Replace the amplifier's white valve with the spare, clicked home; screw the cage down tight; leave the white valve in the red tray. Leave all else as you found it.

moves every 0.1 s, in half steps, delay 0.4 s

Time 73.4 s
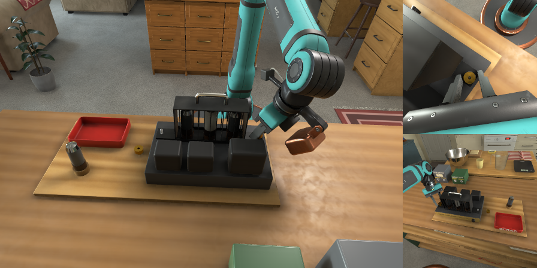C543 R538616381475592529577500564035

R499498502500362500500
R500498500500348500500
R500498500502344499500
R501498502502344499500
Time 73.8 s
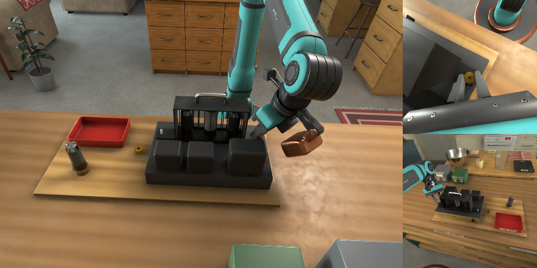C543 R538616381474592529574500567023

R500498502502352500500
R500498502502360502500
R501498502501372502500
R501498503501386503500
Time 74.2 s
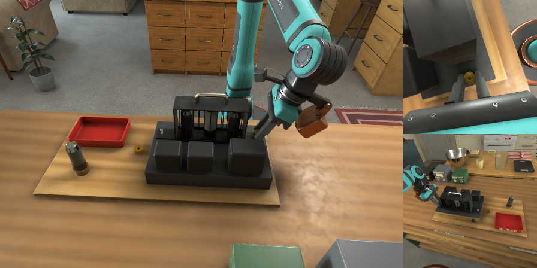C543 R538616381461592500502501600022

R500498503500424503500
R498498504501482501500
R498498504501542502513
R499498506500588500500
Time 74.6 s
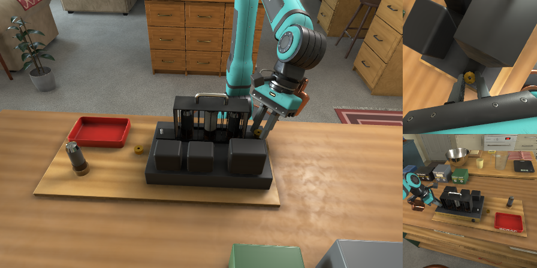C543 R538616381472592473432501574022

R500498503500614500500
R500496503499632501500
R501498503501644503500
R498496504499652502500
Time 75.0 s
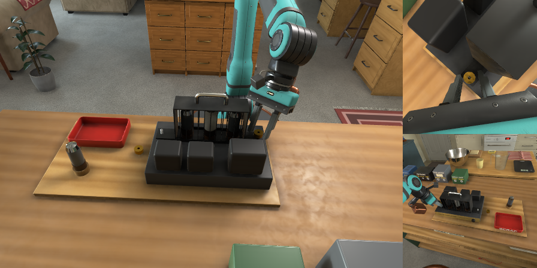C543 R538616381474592471426500567035

R500498502500656500500
R500498504500654500500
R501498504500650500500
R500498504501630502500
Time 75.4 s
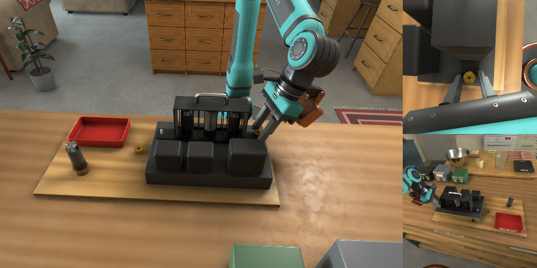C543 R538616381462592495488500599035

R500496503501602502500
R500496503501544501500
R499496502500482500465
R499498502500424500500
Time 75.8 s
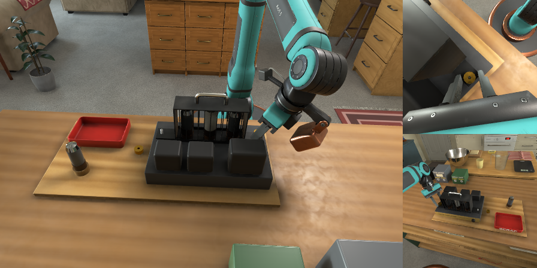C543 R538616381471592525567500575035

R499498502500386500500
R499498502500362500500
R499498501500350500500
R498498501500346500500
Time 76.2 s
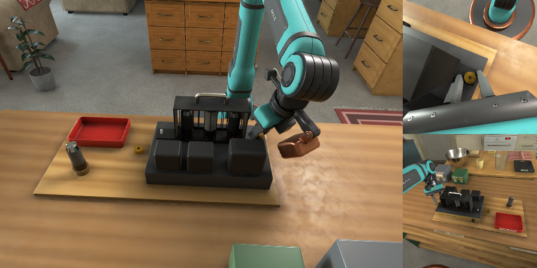C543 R538616381477592532582500558024

R500498500501346502500
R500498502502352502500
R500498502502360502500
R499498502501376503500
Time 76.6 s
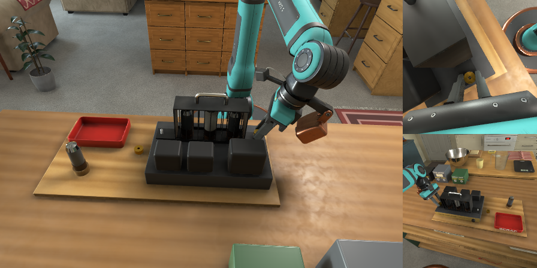C543 R538615381462592508522501598024

R499498502501394503500
R499498504500426503500
hold
hold
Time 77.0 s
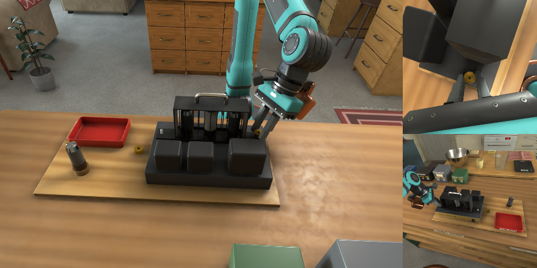C543 R538615381468592478445501583024

hold
hold
hold
R499498503500524500511
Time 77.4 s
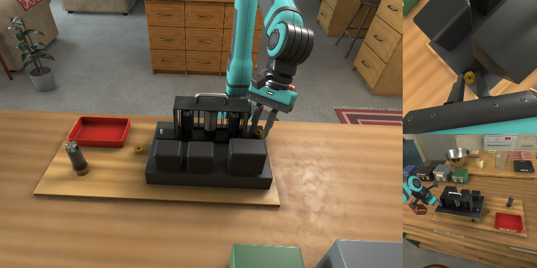C543 R538615380479592467417500555024

R499498503500554500500
R499498503500588500500
R500498500501610502500
R499498501501628501500
R499498502500642500500
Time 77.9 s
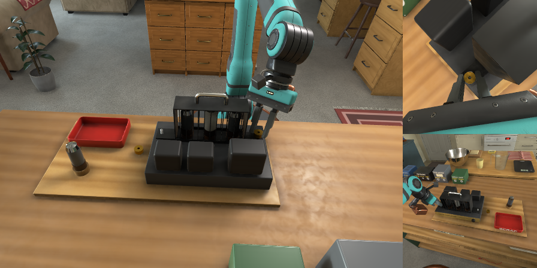C543 R538615381478592467417500556034

R498498504500650500500
R499498504500654502500
R500498504500652502500
R501498504500648502500
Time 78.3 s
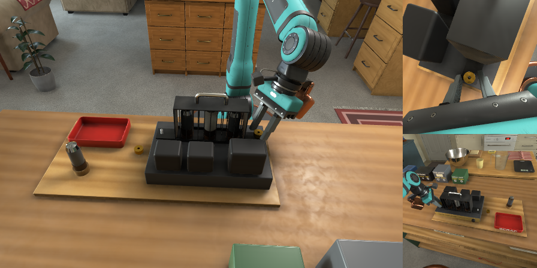C543 R538615381465592484458500591035

R500496504500632500500
R501496504500608500500
R499498504500554500500
R500498503500492500465
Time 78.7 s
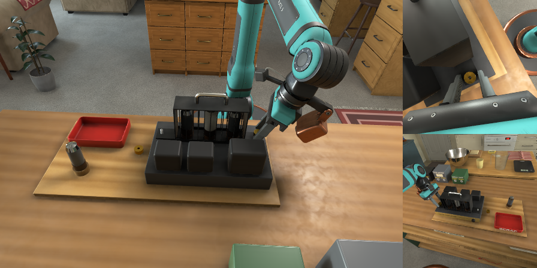C543 R538616381464592515539500592035

R501498503500430500500
R500498500500388500500
R500498500500362500500
R500498500500348500500
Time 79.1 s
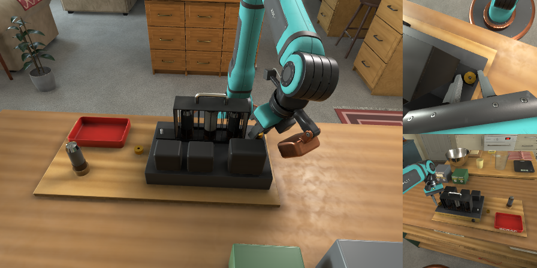C543 R538615381480592533586500551035

R500498500500344500500
R500498500500344500500
R500498500500350502500
R500498500500358502500
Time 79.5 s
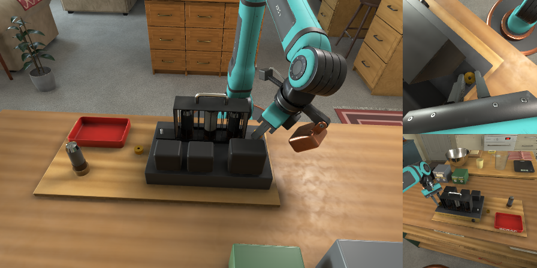C543 R538616381467592521553500585022

R501498502499370502500
R501498503499386502500
R500498503499424502500
R500498503500484503500
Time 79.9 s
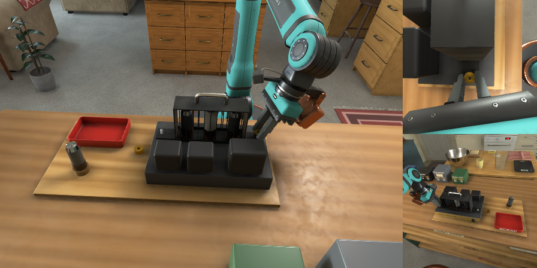C543 R538616381463592489472500596022

R498498504501542502513
R498498504501588502500
R498498504500614500500
R500498503500632500500
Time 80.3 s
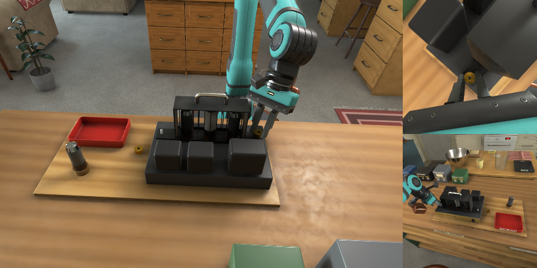C543 R538615380477592468420501559022

R501498503499642502500
R500498504499650502500
R499498504500654502500
R500496504500654500500
